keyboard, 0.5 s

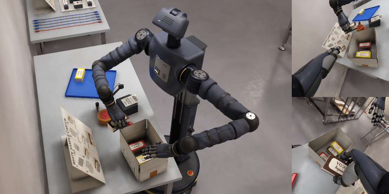R -121 1388 1171, -1 98 17, 65 14 -74, 50, tips 15 14 124, 21 79 125, 5 79 125, -12 79 121, -28 77 109. L 115 1307 868, 0 100 0, 92 0 -40, 30, tips 55 -104 74, 27 -144 97, 4 -153 102, -17 -144 98, -40 -122 85. Base. Camera 1648, 1 71 70, 100 -2 0

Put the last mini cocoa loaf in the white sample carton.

R> d98 f2 s46 e11 x15
